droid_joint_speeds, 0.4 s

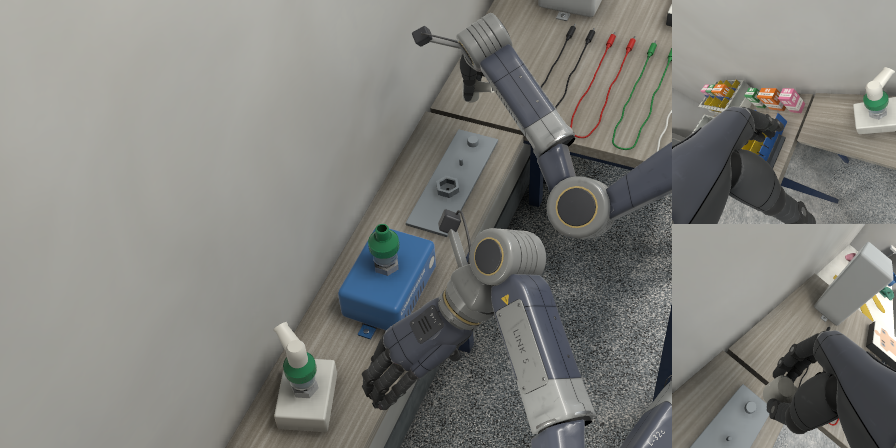R joints -20 66 54 76 -75 -82 45, 580 -395 155, 14 1 -99, 9 -100 0, 22, tips 15 27 124, 24 64 125, 6 65 125, -10 41 58, -21 40 53. L joints 56 97 -66 110 65 -106 86, 481 270 275, 7 -4 -100, -77 -63 -3, 96, tips 15 12 123, 21 -106 124, 4 -106 125, -13 -107 122, -28 -104 102. Torso joints 584. Base. Camera 185 1020 1497, 29 -59 -75, -94 -33 -11

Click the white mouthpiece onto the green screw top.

[-0.25, 0.19, -0.23, -0.10, -0.22, -0.36, 0.26, 0.92, -0.003, 0.000, -0.001, 0.000, 0.000, 0.000, 0.000, 0.000, 0.000, -0.002, 0.002, -0.003, -0.001, 0.003, -0.003, 0.00, 0.00, 0.00, 0.00, 0.00, 0.00, 0.00, 0.00, 0.000, 0.000, 0.000, 0.000, 0.000, 0.000, 0.000, 0.000, 0.000, 0.000, 0.000, 0.000, 0.000, 0.000, 0.000, 0.000, 0.000, 0.000, 0.000]
